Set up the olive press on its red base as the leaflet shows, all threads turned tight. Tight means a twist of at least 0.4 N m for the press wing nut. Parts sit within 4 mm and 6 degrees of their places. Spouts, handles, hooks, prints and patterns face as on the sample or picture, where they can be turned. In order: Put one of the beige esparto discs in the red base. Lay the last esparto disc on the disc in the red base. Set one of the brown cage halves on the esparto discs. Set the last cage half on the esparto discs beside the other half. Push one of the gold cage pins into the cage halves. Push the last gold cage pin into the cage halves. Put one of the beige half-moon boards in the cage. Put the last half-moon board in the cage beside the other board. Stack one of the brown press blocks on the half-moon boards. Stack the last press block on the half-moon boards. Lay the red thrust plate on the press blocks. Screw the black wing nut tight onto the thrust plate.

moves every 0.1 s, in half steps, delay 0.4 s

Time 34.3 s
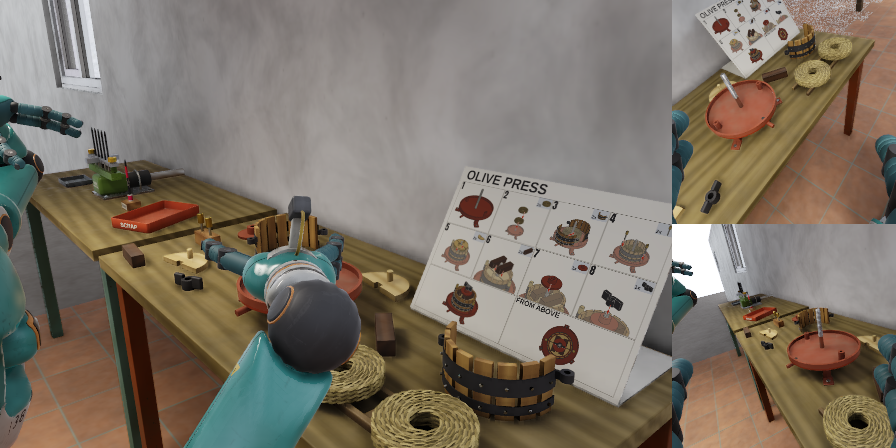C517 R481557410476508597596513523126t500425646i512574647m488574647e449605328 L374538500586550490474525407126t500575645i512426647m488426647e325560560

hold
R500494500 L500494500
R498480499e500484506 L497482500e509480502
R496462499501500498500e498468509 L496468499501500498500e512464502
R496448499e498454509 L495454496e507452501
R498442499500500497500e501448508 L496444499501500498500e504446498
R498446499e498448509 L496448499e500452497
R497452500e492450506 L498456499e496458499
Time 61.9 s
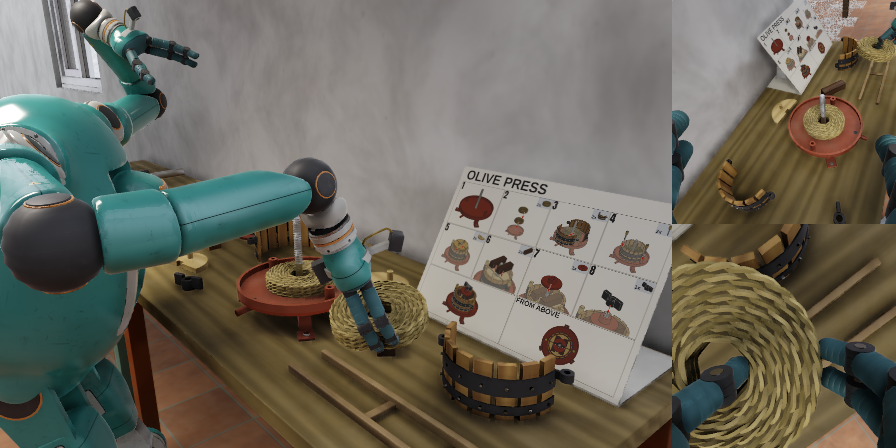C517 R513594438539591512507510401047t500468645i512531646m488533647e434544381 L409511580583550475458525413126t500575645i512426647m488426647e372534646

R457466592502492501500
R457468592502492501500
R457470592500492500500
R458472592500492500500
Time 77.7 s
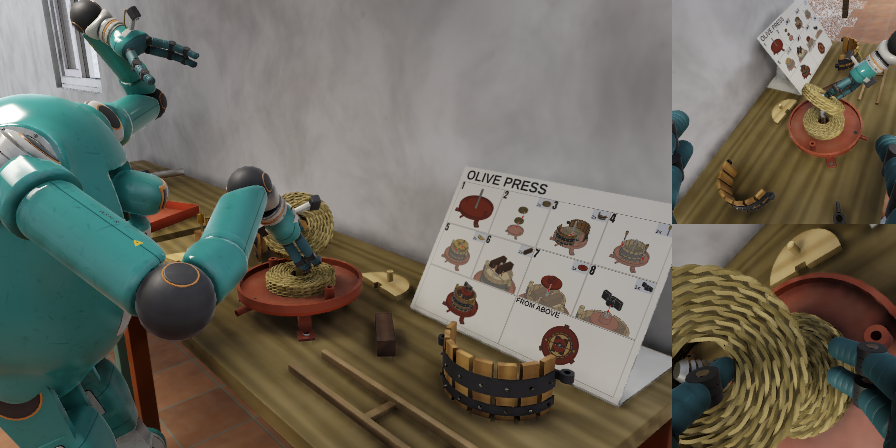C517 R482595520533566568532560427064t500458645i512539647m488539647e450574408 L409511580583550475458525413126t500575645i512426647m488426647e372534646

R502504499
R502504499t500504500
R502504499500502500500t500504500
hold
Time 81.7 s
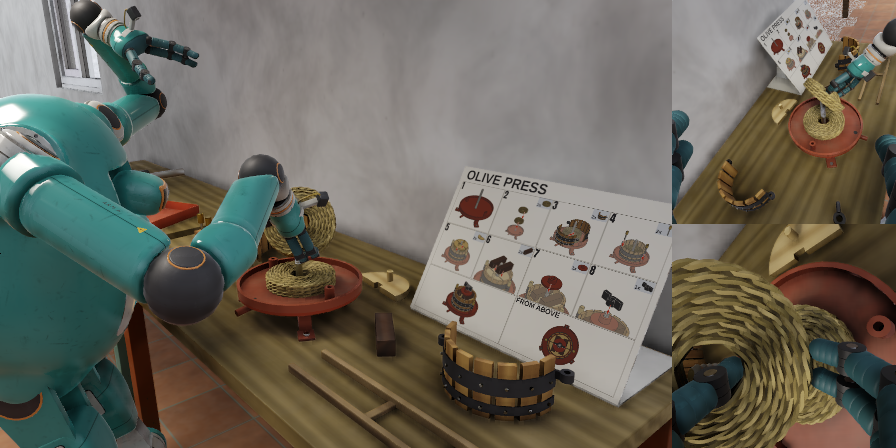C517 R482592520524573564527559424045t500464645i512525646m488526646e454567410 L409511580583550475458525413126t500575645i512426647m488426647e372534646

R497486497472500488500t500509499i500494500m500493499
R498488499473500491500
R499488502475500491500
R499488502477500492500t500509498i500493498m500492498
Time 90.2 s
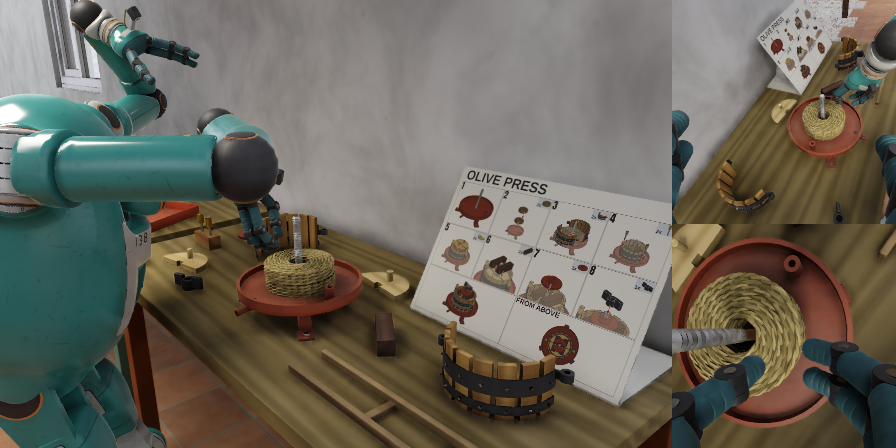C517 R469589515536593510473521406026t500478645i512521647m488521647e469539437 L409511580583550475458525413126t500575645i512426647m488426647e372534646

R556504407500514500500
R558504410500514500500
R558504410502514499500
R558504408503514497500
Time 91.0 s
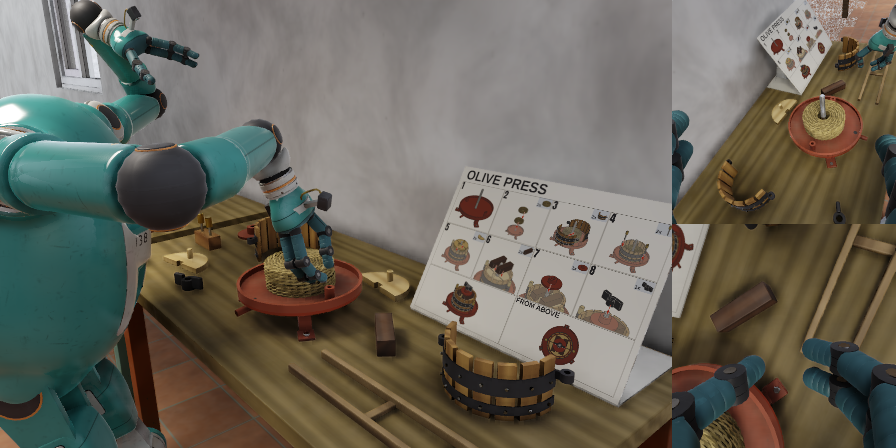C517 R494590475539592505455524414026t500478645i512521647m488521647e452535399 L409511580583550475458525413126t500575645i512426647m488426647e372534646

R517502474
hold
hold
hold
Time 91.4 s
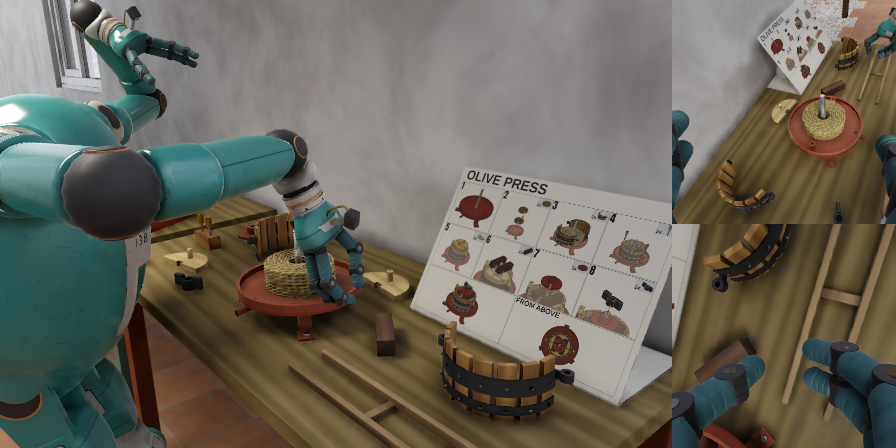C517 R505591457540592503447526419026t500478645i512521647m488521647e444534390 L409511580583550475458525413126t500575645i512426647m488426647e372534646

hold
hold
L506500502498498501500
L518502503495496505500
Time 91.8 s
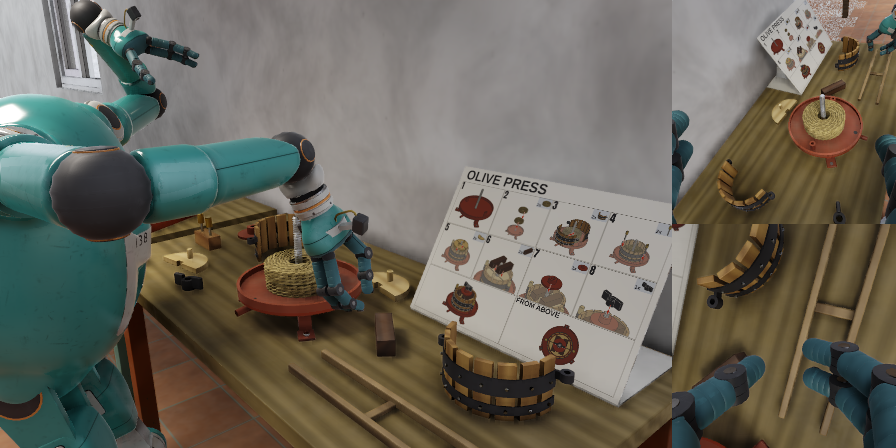C517 R507591453540591503446526420026t500478645i512521647m488521647e443534389 L409511580583550475458525413126t500575645i512426647m488426647e372534646

L538504506487490511500
L558510514481484516500
L577520521476478520500e485510502
L593536531473474524500e479512501
L606558543474466526500e481512501
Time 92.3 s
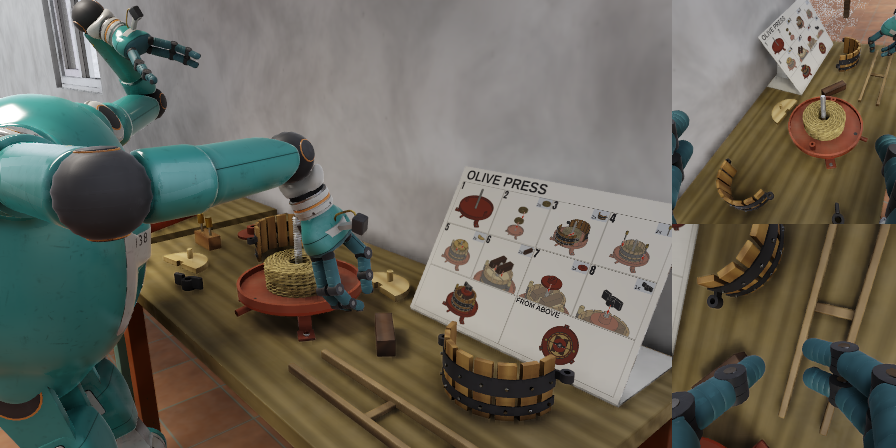C517 R507591453541591502446526420026t500478645i512521647m488521647e443534389 L410511580583551475459523412126t500575645i512426647m488426647e372535646

L612584555476460529500e483514502
L610610569478456529500e477516502
L596636580484456529500e475518501
Re500492500 L576660587490456528500e475516500
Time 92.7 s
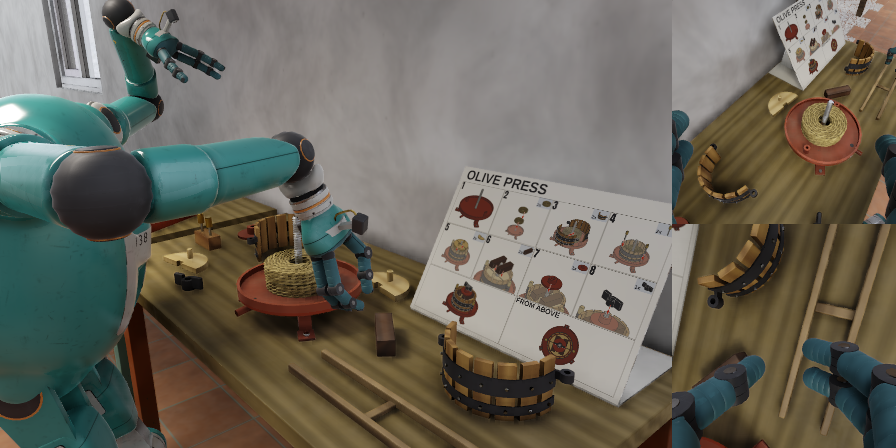C517 R507591453541591502446526420026t500478645i512521647m488521647e443534389 L426516585578559478471502404126t500575645i512426647m488426647e369536647

L550672590495456528500e473516499
L522676589501460527500e469512500
L498672582503466526500e476510498
L481656571506472522500e473506499
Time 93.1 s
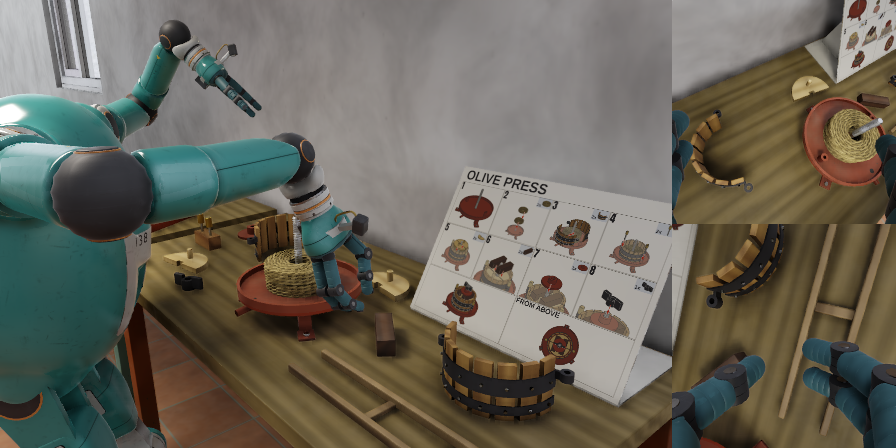C517 R507591453540592502446526420026t500478645i512521647m488521647e443534389 L449539599568573489503483402126t500575645i512426647m488426647e364539647

L470632558507480519500e478502498
L465600544506486516500e484502498
L471570530505490512500e492502498
L484538514
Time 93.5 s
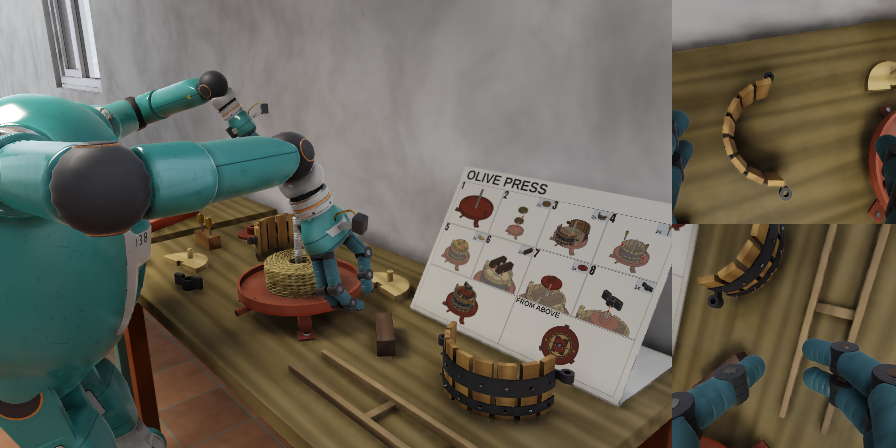C517 R507591453541591503446526420026t500478645i512521647m488521647e443533389 L455576618552585506534485407126t500575645i512426647m488426647e359542647

L495512505501498502500
hold
hold
hold
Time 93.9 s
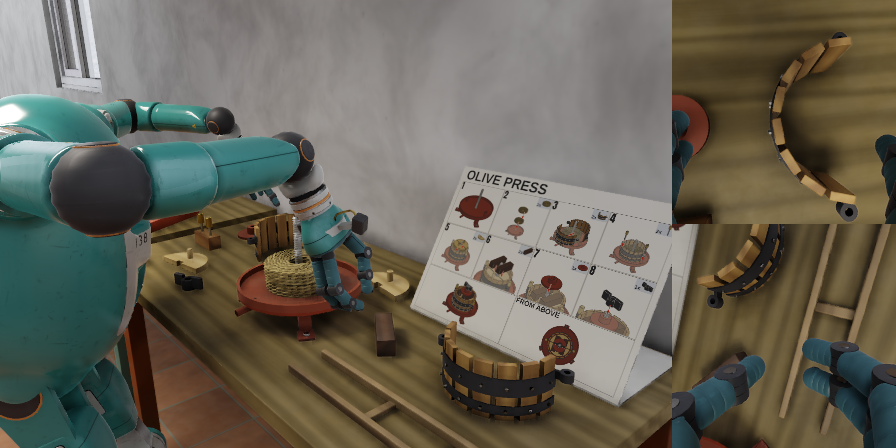C517 R507591453540591502446526420026t500478645i512521647m488521647e443533389 L448599628540590515546494412126t500575645i512426647m488426647e355543646

L510518503t500494500i500506500m500506500
L517536505t500488500i500512500m500512500
L521544506500502500500t500488500i500512500m500512500
L521544506t500490500i500511500m500511500
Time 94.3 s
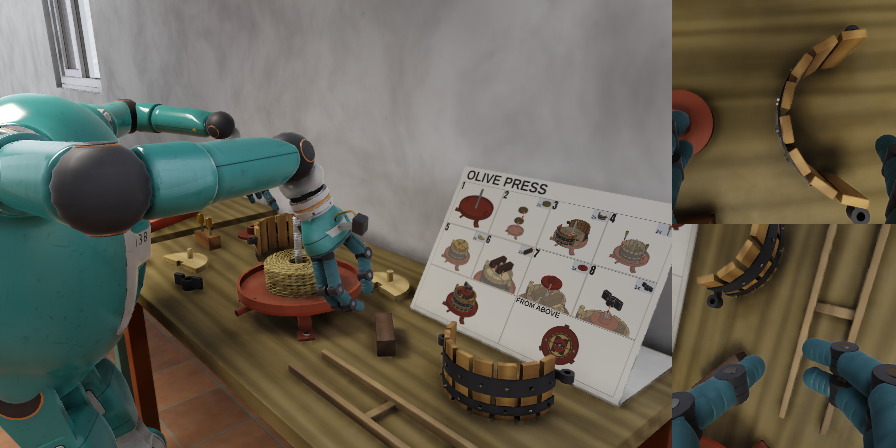C517 R507591453540591502446526420026t500478645i512521647m488521647e443533389 L447601628539591515547495412126t500575645i512426647m488426647e355543646

L519540505t500493500i500511500m500511500
L514532504t500495500i500511500m500511500
L508518502t500495500i500511500m500511500
Lt500494500i500511500m500511500
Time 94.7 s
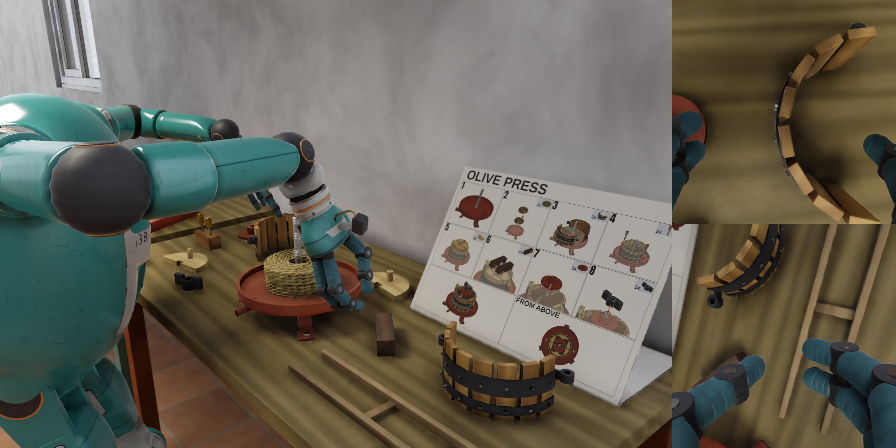C517 R507591453540591502446526420026t500478645i512521647m488521647e443533389 L451608629539591515546495412108t500563646i512438647m488438647e359550646

Lt500492500i500511500m500511500
Lt500492500i500511500m500511500
Lt500491500i500512500m500512500
Lt500491500i500512500m500512500
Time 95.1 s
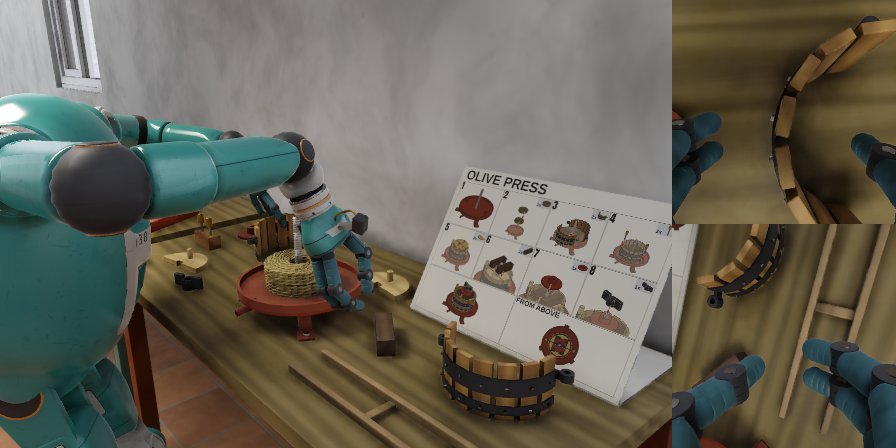C517 R507591453540591502446526420026t500478645i512521647m488521647e443533389 L453614630539591515546495411090t500557646i512450647m488450647e360554646

Lt500498500i500505500m500505500
Lt500498500i500506500m500506500
Lt500496500i500506500m500506500
hold
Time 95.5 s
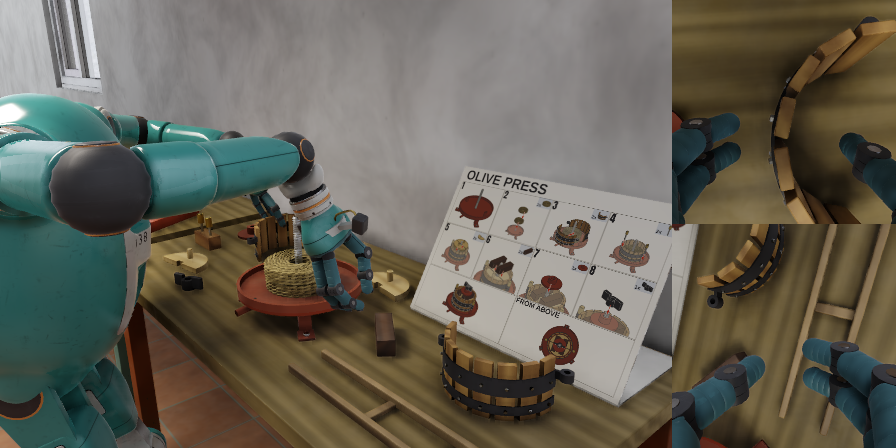C517 R507591453541591502446526420026t500478645i512521647m488521647e443533389 L454614630540591515546495411068t500548646i512463647m488463647e360554646

Lt500496500i500506500m500506500
Lt500495500i500506500m500506500
Lt500495500i500506500m500506500
Lt500495500i500506500m500506500
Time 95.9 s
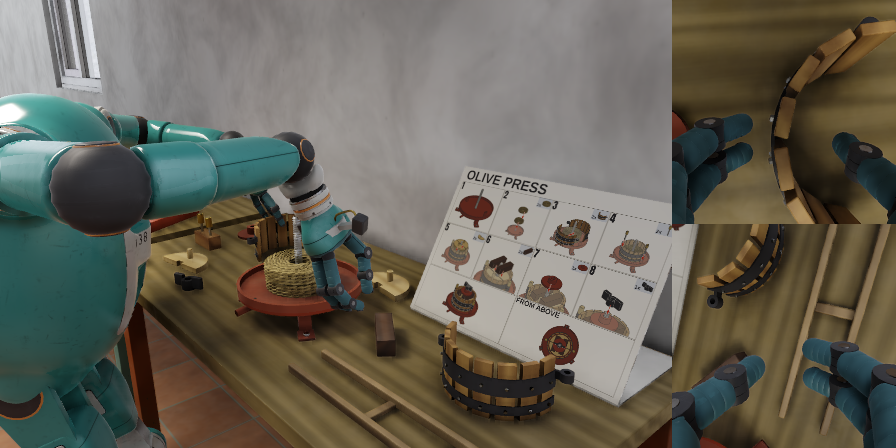C517 R507591453540591502446526420026t500478645i512521647m488521647e443533389 L454613630540591515546495411054t500543646i512471647m488471647e360554646

Lt500494500i500506500m500506500
Lt500494500i500506500m500506500
Lt500494500i500506500m500506500
Lt500493499i500506499m500506499
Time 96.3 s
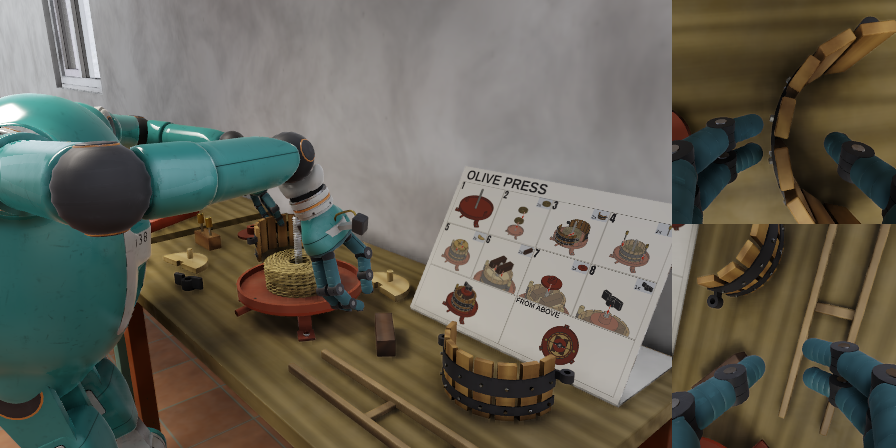C517 R507591453540591502446526420026t500478645i512521647m488521647e443533389 L453613630540591515546495411042t500537646i512478647m488478647e360554646

Lt500493499i500506499m500506499
Lt500494500i500506500m500506500
Lt500495500i500505500m500505500
Lt500495500i500505500m500505500
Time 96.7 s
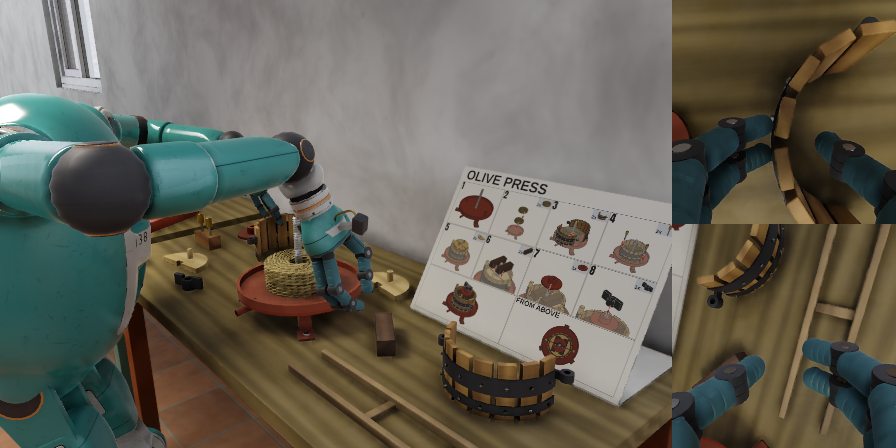C517 R507591453540591502446526420026t500478645i512521647m488521647e443533389 L453613630540591515546495411028t500530646i512485647m488485647e360554646

Lt500494500i500505500m500505500
Lt500495500
Lt500495500
Lt500498499i500502499m500502499
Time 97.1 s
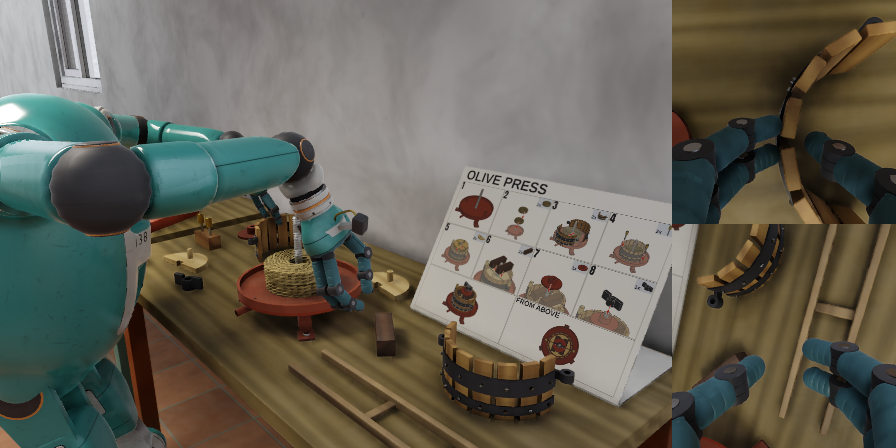C517 R507591453540591502446526420026t500478645i512521647m488521647e443533389 L453613630540591515546495412015t500523646i512491647m488491647e360554646

Lt500485494i500512494m500512494
Lt500474486i500521488m500521488
Lt500469481i500525485m500525485
L500482500t500470482
L500458500
L505438495499510502500
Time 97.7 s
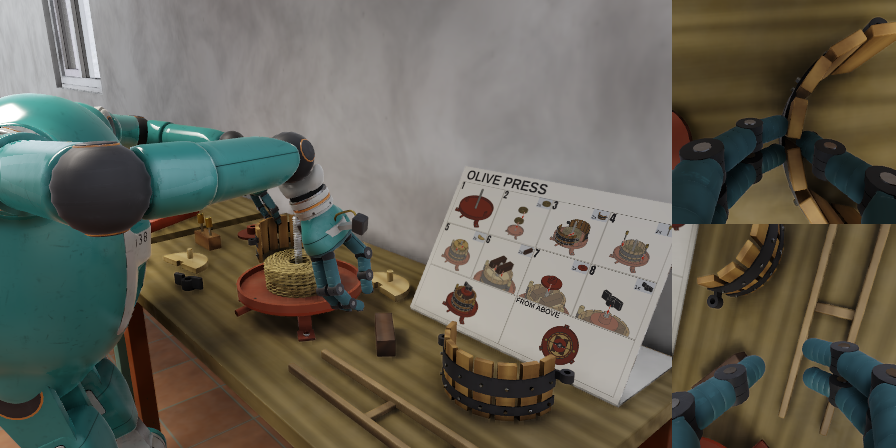C517 R507591453540591502446526420026t500478645i512521647m488521647e443533389 L453614630540591515546495411004t500517645i512496647m488496647e360554646

L510426486500522506500
L518426478500530506500
L525432467500534508500
L528440456498536508500
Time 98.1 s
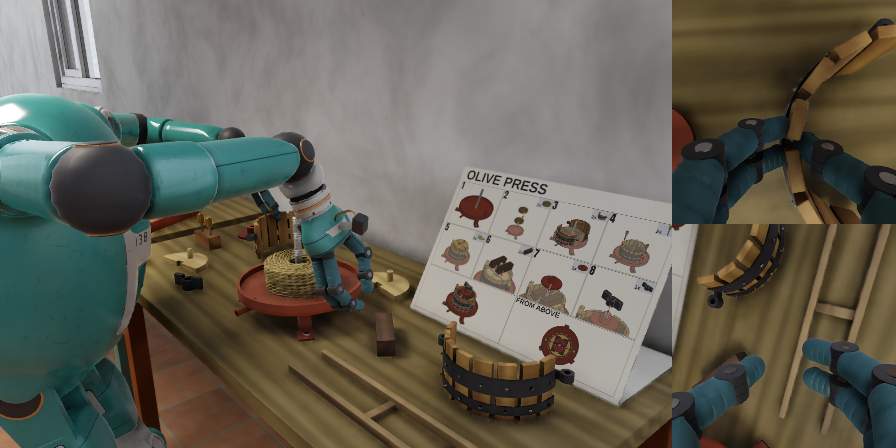C517 R507591453541591502446526420026t500478645i512521647m488521647e443533389 L454610630540591515546495412001t500515644i512497646m488496646e360551646

L533446447498538506500
L538452438498538506500
L542456430498536506500
L544462423497536503500
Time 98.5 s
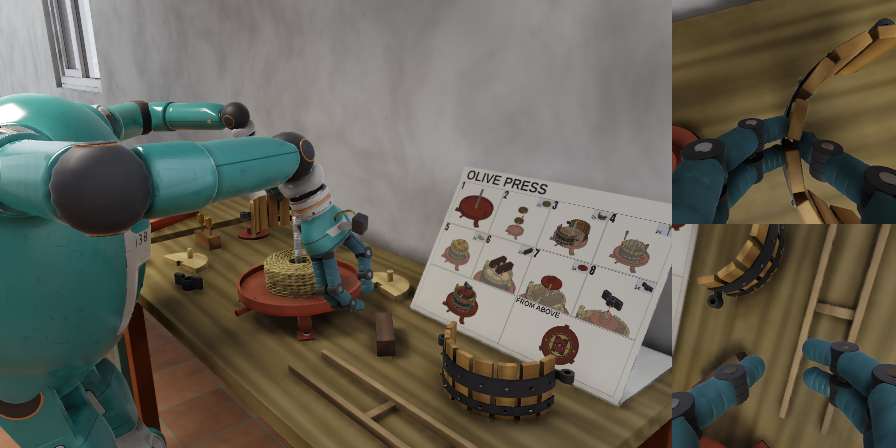C517 R507591453541591502446526420026t500478645i512521647m488521647e443533389 L457595625537592508528497404001t500515644i512497646m488496646e365544647

L548466416498536501500
L549474412498536501500
L551480410496536501500
L549486412496536499500
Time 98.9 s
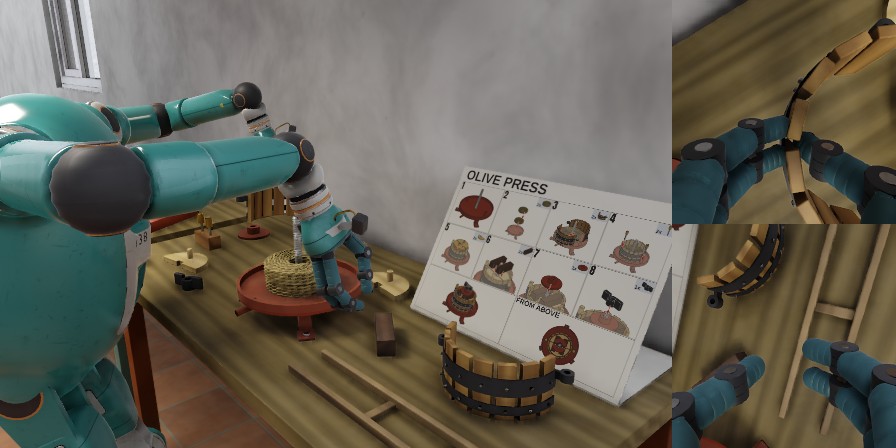C517 R507591453541591502446526420026t500478645i512521647m488521647e443533389 L465584612534594497500497400001t500515644i512497646m488496646e380547645

L548492414496538499500
L548496416497538497500
L546502415495536497500
L545506417495536497500
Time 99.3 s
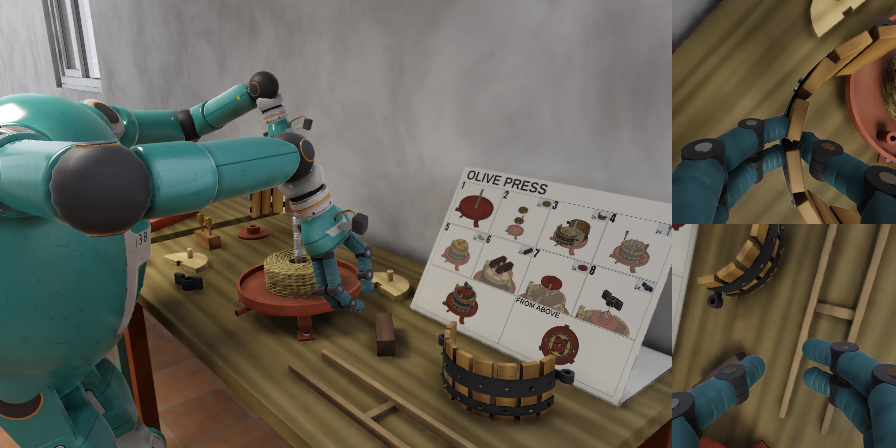C517 R507591453540591502446526420026t500478645i512521647m488521647e443533389 L476578591530594486470495405001t500515644i512497646m488496646e404551637

L545510417495536495500
L542514420494534492500
L542518422494534492500
L536516435495530495500e540518453
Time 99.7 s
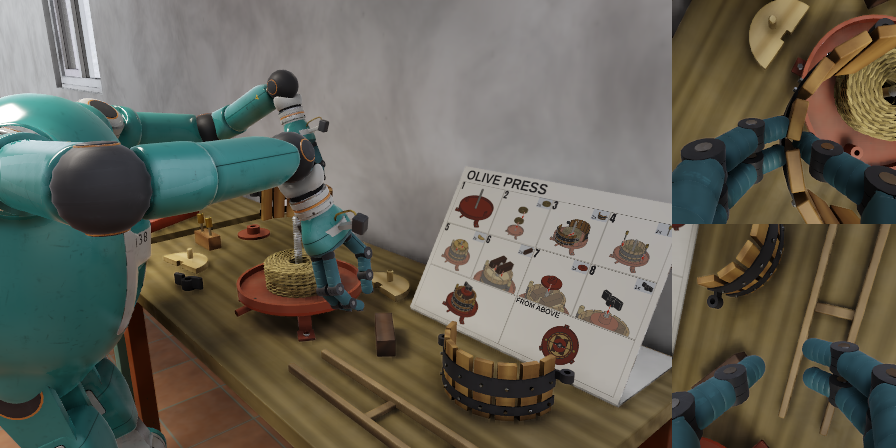C517 R507591453540591502446526420026t500478645i512521647m488521647e443533389 L485577574526594477447494415001t500515644i512497646m488496646e415553629

L526512451497522495500
L514508473497512495500
L505500491
L500500500
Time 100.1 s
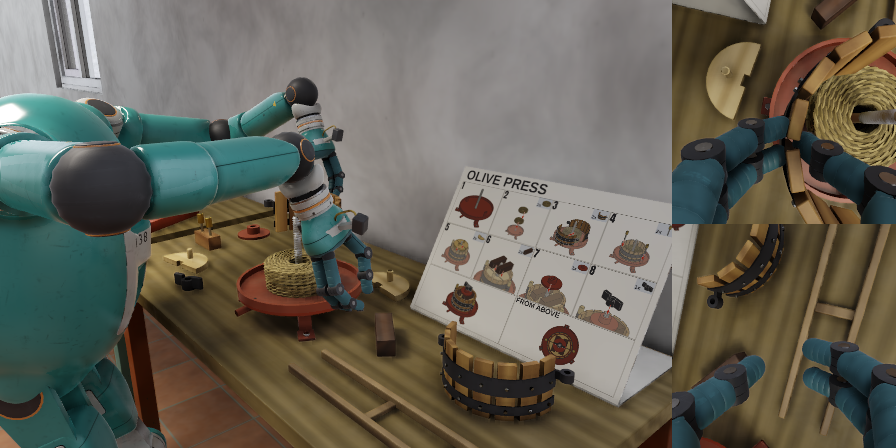C517 R507591453540591502446526420026t500478645i512521647m488521647e443533389 L495581556523592467427494432001t500515644i512497646m488496646e427556618

hold
hold
L495512497502498501500
L488528492504496501500
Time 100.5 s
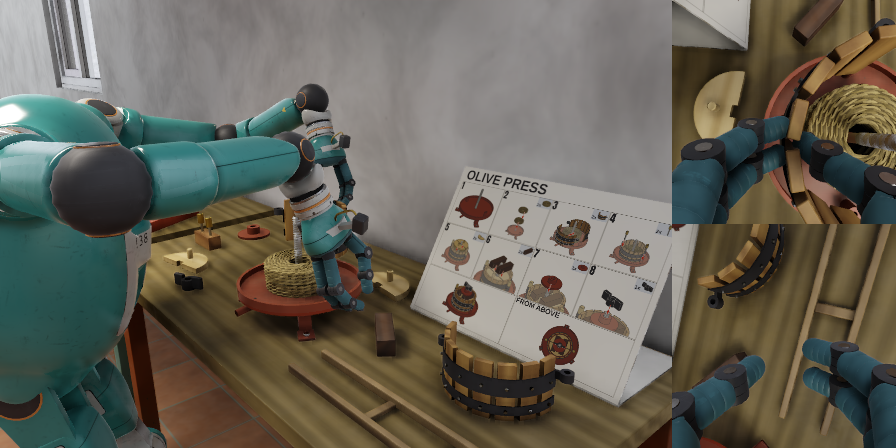C517 R507591453541591502446526420026t500478645i512521647m488521647e443533389 L498582549522590463420495441001t500515644i512497646m488496646e430558613

L488544491504496499500
L492552492
L493552494
L491546495
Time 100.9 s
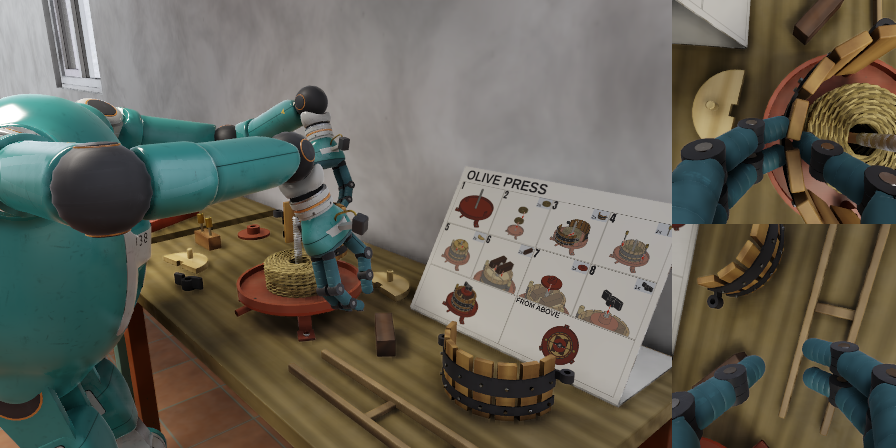C517 R507591453540591502446526420026t500478645i512521647m488521647e443533389 L498584549522591464420496440001t500515644i512497646m488496646e430558613

L491536495
L491524494
L493512494
hold
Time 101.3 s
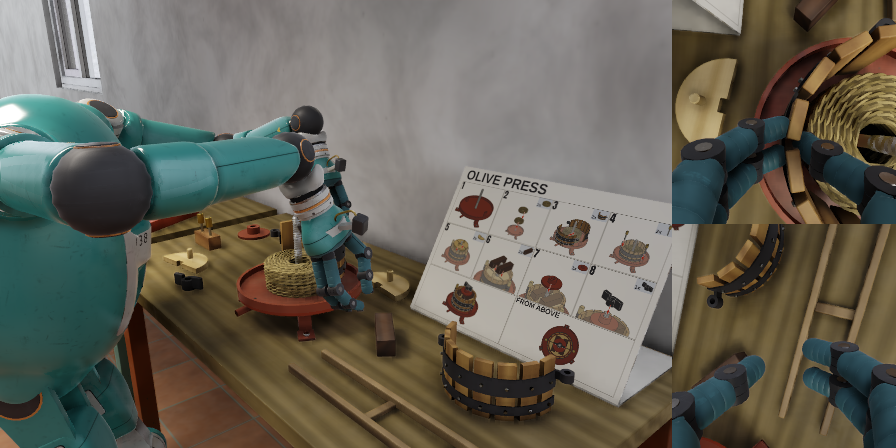C517 R507591453540591502446526420026t500478645i512521647m488521647e443533389 L496595547523591466421497439001t500515644i512497646m488496646e428564613

hold
R520506495496504501500 Lt500473486i500522488m500523487
R542510489493506502500 Lt500487495i500510495m500511495
R564514486489506503500 Lt500501500i500499500m500499500
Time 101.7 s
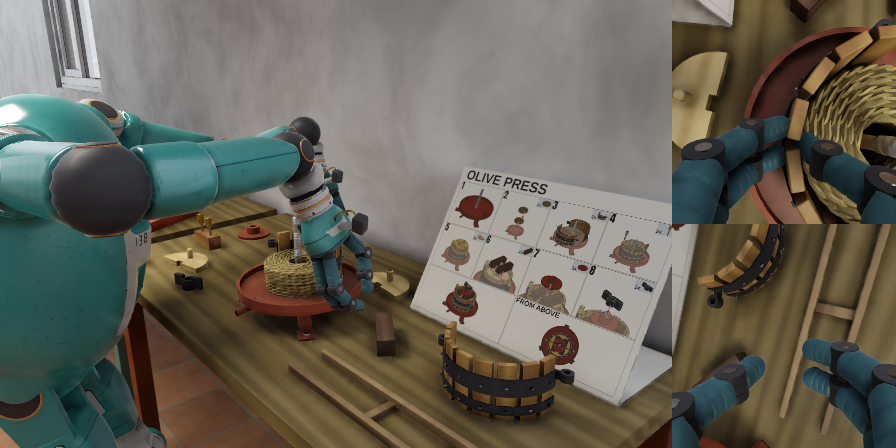C517 R507591453541591502446526420026t500478645i512521647m488521647e443533389 L494600546523591466421497439001t500515644i512497646m488496646e426567614

R576518481487508503500 Lt500502500i500498500m500498500
R584520479485510502500 L501502502t500502500i500497500m500497500
R587520478483510502500 Lt500503500i500496500m500496500
R584520481483510502500 Lt500507500i500488500m500488500
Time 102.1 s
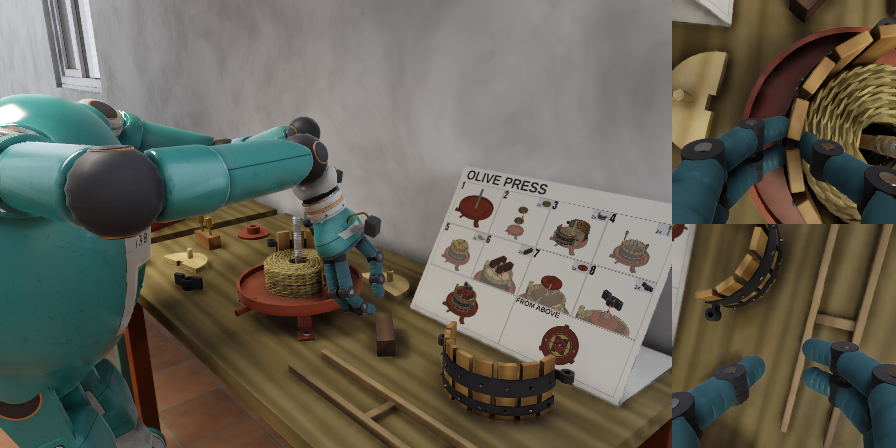C517 R513592451539592498443523421026t500478645i512521647m488521647e445534391 L494599546523591465421497439002t500516645i512496646m488496646e426567614

R578520480485510502500 L500496500t500507500i500488500m500488500
R562514484487508501500 L494478507t500503500
R544510489492504500500 L490460516502498501500t500498500
R524504496496502499500 L485448525t500495500
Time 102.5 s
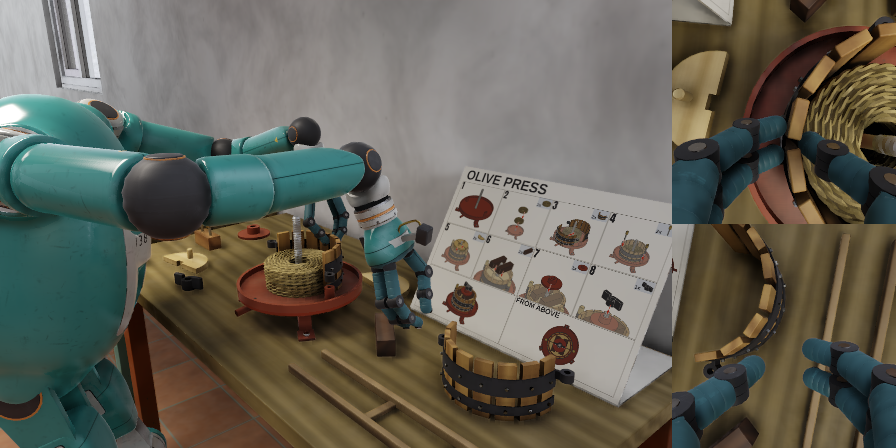C517 R531597447536592485437512423026t500478645i512521647m488521647e455538402 L494600546523591466421497439010t500519645i512493646m488492646e426567614

R507502498 L482448535502494501500
R500500500499500498500 L480462557506484502500
L480478575512474501500e469482537
R500500500 L479490584514470502500e465488538
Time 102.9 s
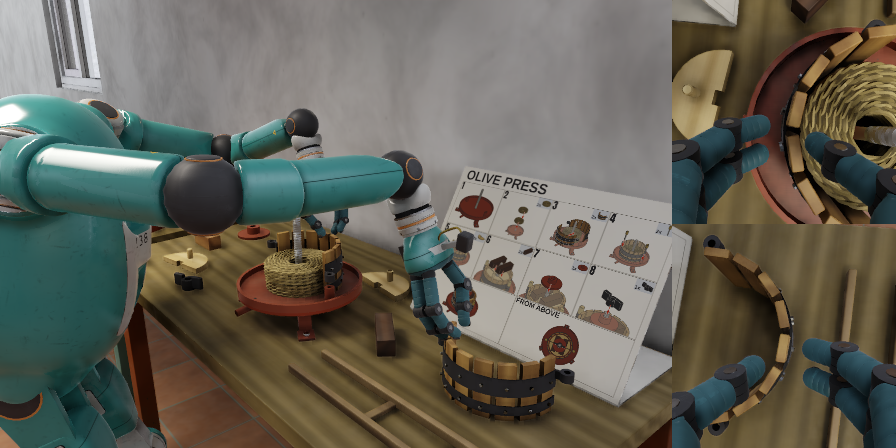C517 R543599444534591476434505425026t500478645i512521647m488521647e462541414 L493594549523591467422497438024t500523645i512482646m488482646e426565615

L478496581515468500500
L478502581513468497500
L481502580513468497500
L481508580514468495500
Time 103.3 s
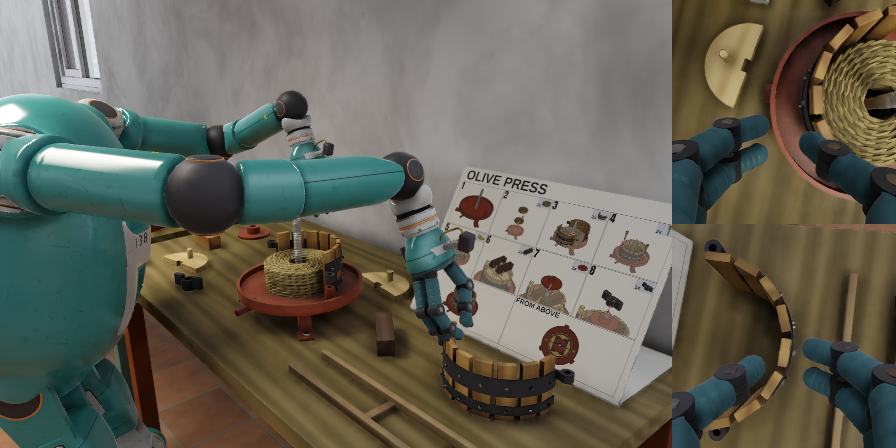C517 R543599443535590475433505426026t500478645i512521647m488521647e462541415 L489587562527593476431501428021t500520645i512482646m488481646e422559622

L479512577512468493500
L479514577510468492500
L481516571510470492500
L484516558510476494500
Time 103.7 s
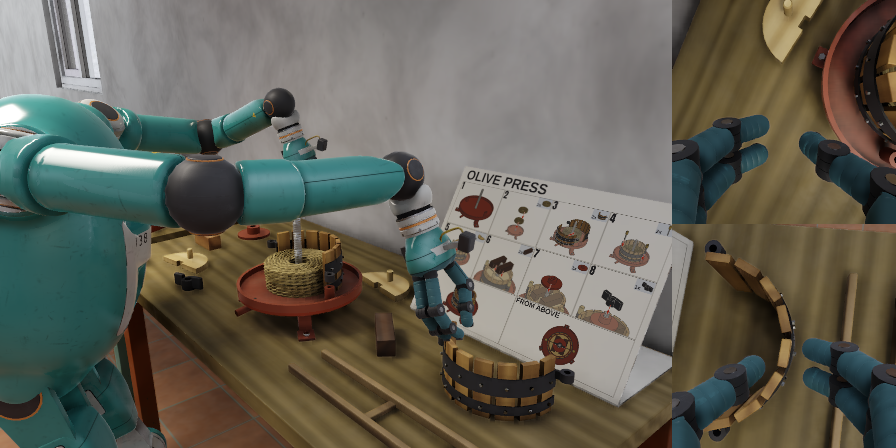C517 R543599443535590475433505426026t500478645i512521647m488521647e462541414 L484587580533594492450510414021t500519645i512482646m488481646e413557630

L489512542507484496500
L496506524503492497500
hold
hold
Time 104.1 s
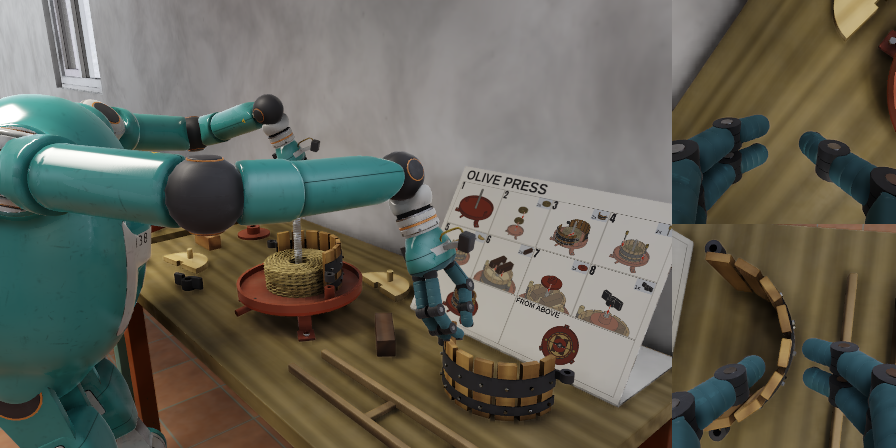C517 R543599443535590475433506426026t500478645i512521647m488521647e462541414 L480591598538592509474520406021t500519645i512482646m488481646e401555638

hold
R508520494
R516538488
R516548486
R518544488 L500500500
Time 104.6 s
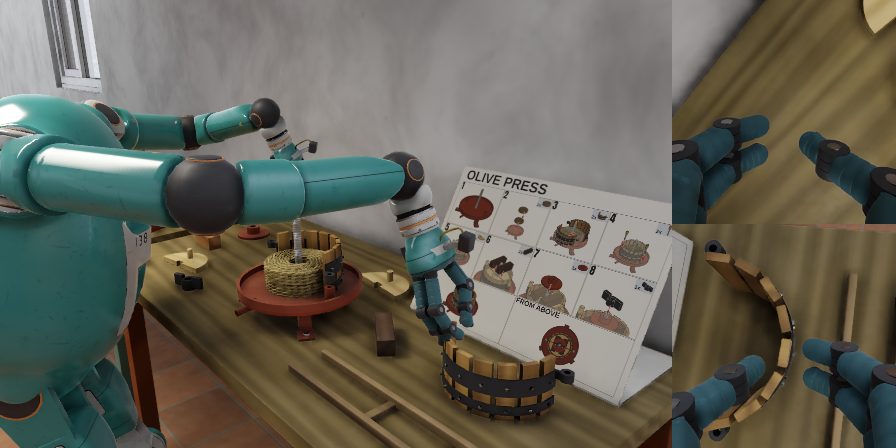C517 R543599443535590475433505426026t500478645i512521647m488521647e462541414 L479592601539591511477521405021t500519645i512482646m488481646e399554639

R515540490
R511532491
R507518496
hold
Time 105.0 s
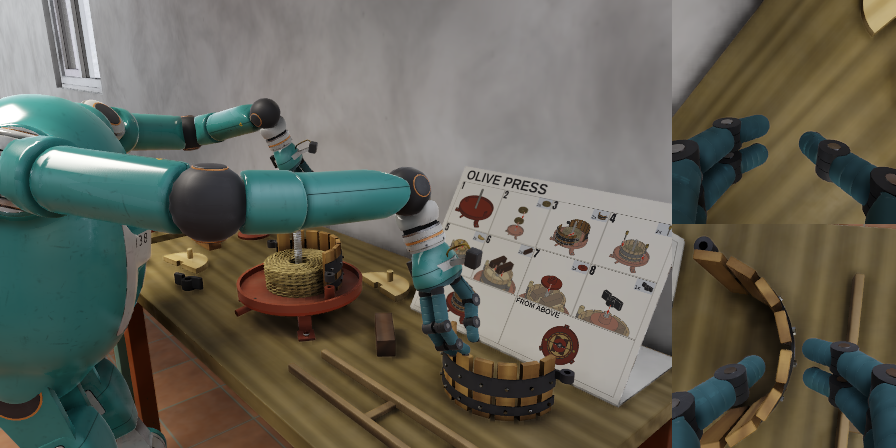C517 R546606441535590475433505426026t500478645i512521647m488521647e462545416 L479592601539591511477521405021t500519645i512482646m488481646e399554639

hold
hold
Rt500505500i500494500m500494500
hold
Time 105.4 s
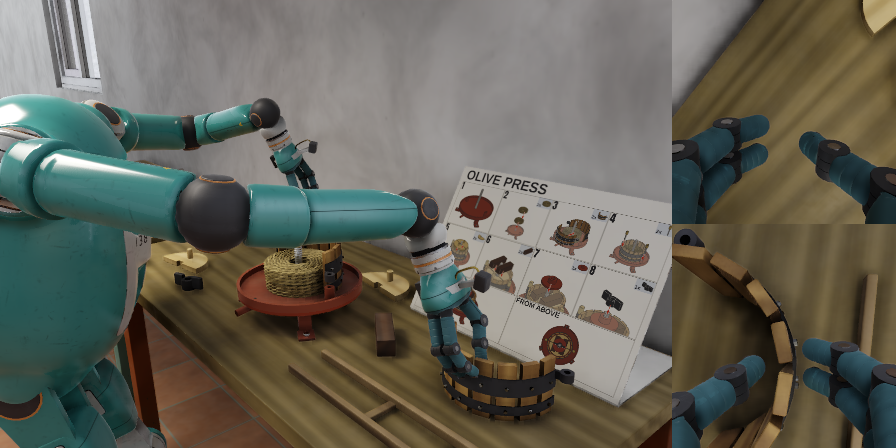C517 R548613440535590475433505426026t500478645i512521647m488521647e463548418 L479592601539591511477522405021t500519645i512482646m488481646e399554639

Rt500505500i500494500m500494500
Rt500505500i500494500m500494500
Rt500505500i500494500m500494500
Rt500505500i500494500m500494500
Rt500505500i500494499m500500499
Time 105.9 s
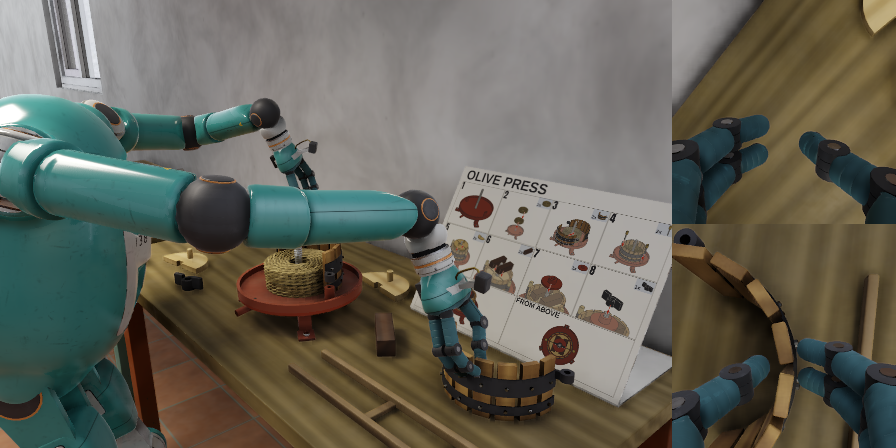C517 R548613440535590475433505426018t500482645i512516647m488517647e463548418 L479592601539591511477522405021t500519645i512482646m488481646e399554639

Rt500505500i500494499
Rt500506498i500495498m500494498
Rt500517491i500485493m500484494
Rt500527482i500476487m500476489
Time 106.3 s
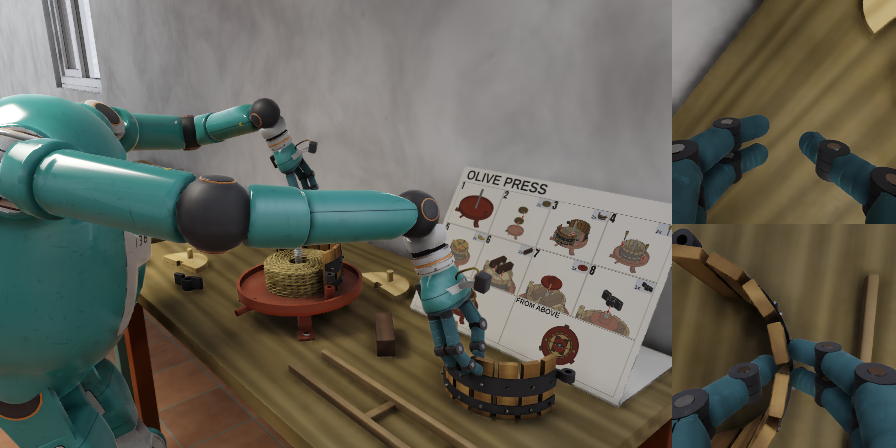C517 R548613439535590475433505426006t500487646i512510647m488511647e463548418 L479592601539591511477521405021t500519645i512482646m488481646e399554639

Rt500530480i500474485m500475487
R498486501
R495464503m500475487
R484444514500502500500
R461438531
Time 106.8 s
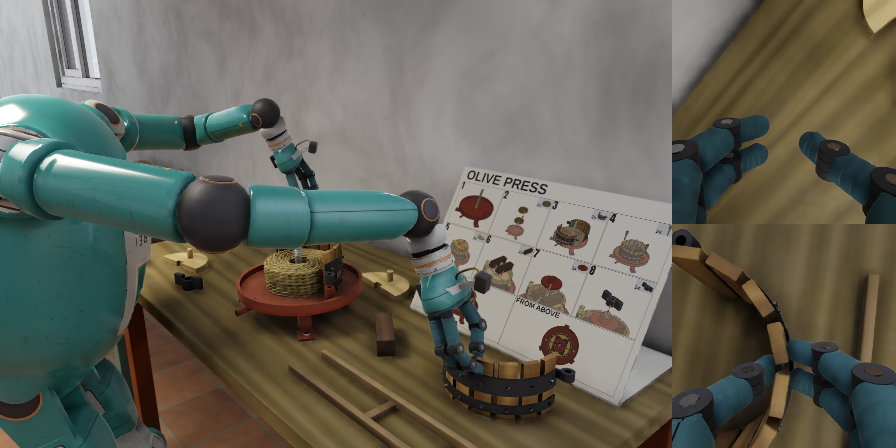C517 R548613439535590475433505426002t500490645i512509647m488509646e463548418 L479592601539591511477521405021t500519645i512482646m488481646e399554639

R440442546502502501500
R430448552502504501500
R427454555
R425456556500504500500
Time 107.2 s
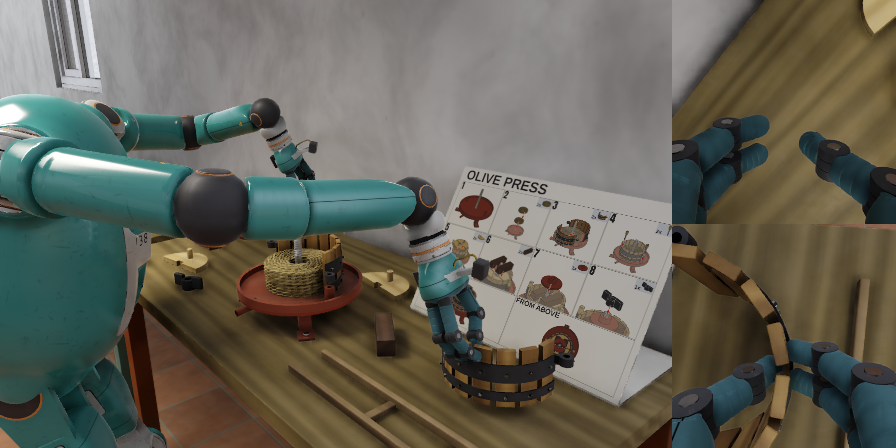C517 R547606441535590475433505426001t500490645i512508646m488509646e463545417 L479592601539591511477522405021t500519645i512482646m488481646e399554639

R423458556
R419458555499504502500
R418462557
R418464557499504502500
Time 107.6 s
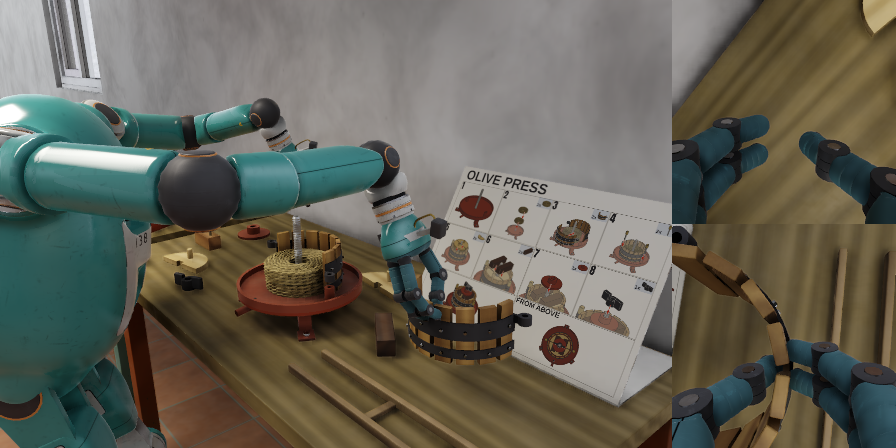C517 R533595451534591475432506427001t500490645i512508646m488509646e461539412 L479592601539591511477521405021t500519645i512482646m488481646e399554639

R416468556e507476519
R415468556e508460525
R415472554500504500500e508450531
R413476555e506438539
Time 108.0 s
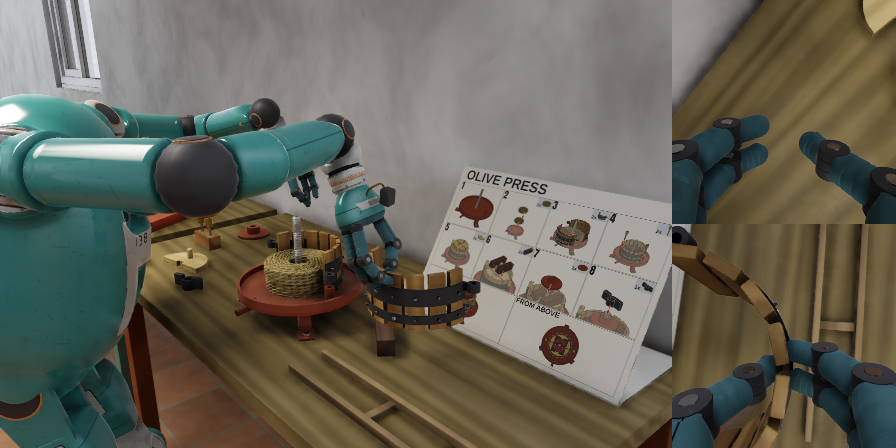C517 R516586463534590474430506429001t500490645i512508646m488509646e461535412 L479592601539591511477521405021t500519645i512482646m488481646e399554639

R415480556501504502500e508440548
R415482560501504502500e508442556
R417490562499504502500e508448569
R422490568500504500500e505450580
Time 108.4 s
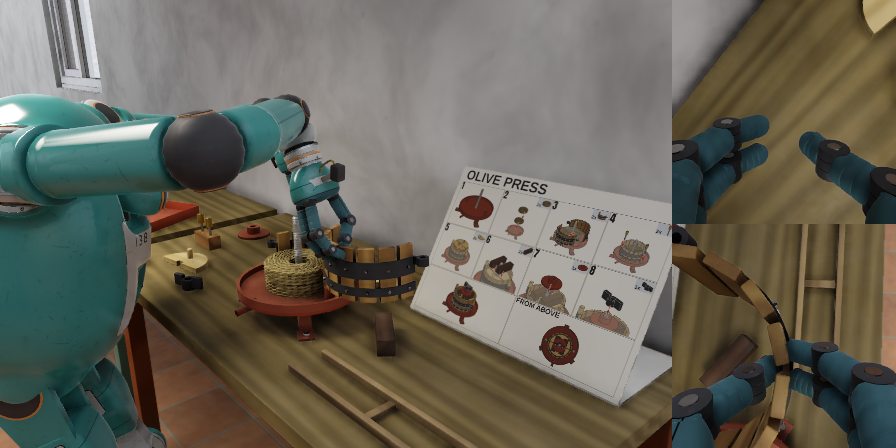C517 R495579476534590473428506431001t500490645i512508646m488509646e463524419 L479592601539591511477522405021t500519645i512482646m488481646e399554639

R424500573499504502500e508472587
R430506576499504502500e508488593
R437512578502504501500e498480599
R443520580502506501500e494484600
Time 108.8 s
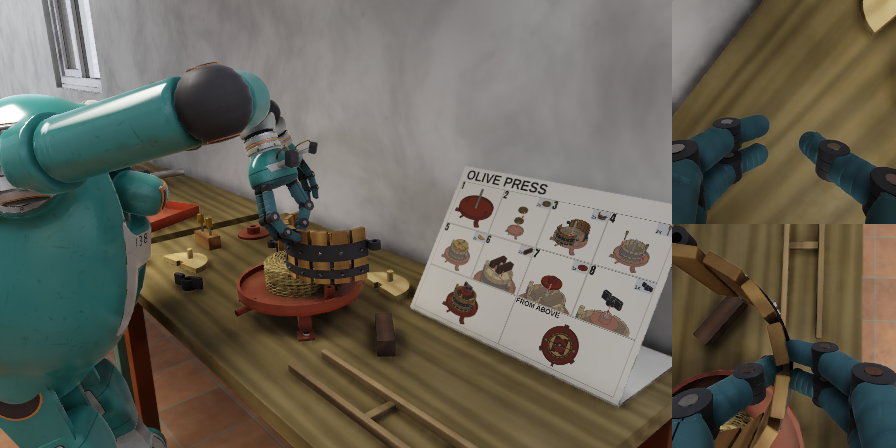C517 R479576487533590472427506432001t500490645i512508646m488509646e464515429 L479592601539591511477522405021t500519645i512482646m488481646e399554639

R454520570e492500589
R466520555500504500500
R482512535
R494504515
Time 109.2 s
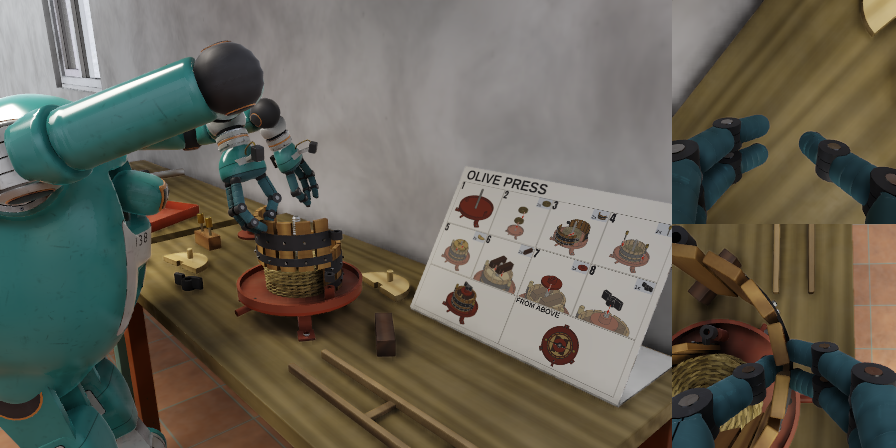C517 R464578503532590471425505435001t500490645i512508646m488509646e465509450 L479592601539591511477522405021t500519645i512482646m488481646e399554639

R499500504
hold
hold
R498516499501500502500
